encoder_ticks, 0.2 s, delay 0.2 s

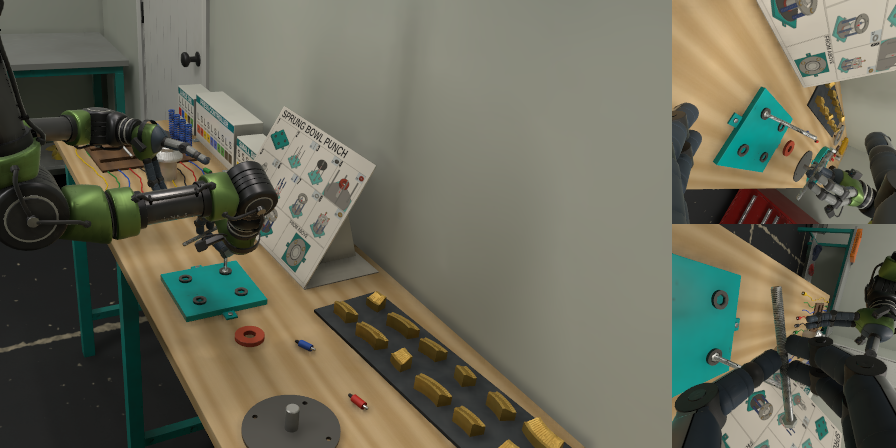R joints -2 2 89 26 -85 -106, 467 -33 154, -14 89 -44, -29 38 88, 2, tips 0 -10 145, 12 9 146, -12 9 146. L joints 28 -10 90 95 -78 83, 493 195 166, 49 -62 -61, 43 -43 79, 126, tips 0 75 145, 12 -74 147, -12 -74 147. Torso joints 835. Base. Camera 57 -1177 783, 47 77 -44, 87 -48 9
2022,2074,3061,2339,1076,846,2,0,-10,145,12,9,146,-12,9,146,2366,1939,3073,3126,1166,2988,126,0,75,145,12,-74,147,-12,-74,147,835,0,0,2048

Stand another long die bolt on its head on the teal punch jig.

2067,2070,3020,2419,1055,935,0,0,3,138,12,-3,141,-12,-3,141,2366,1939,3072,3126,1166,2988,126,0,75,145,12,-74,147,-12,-74,147,835,0,0,2048
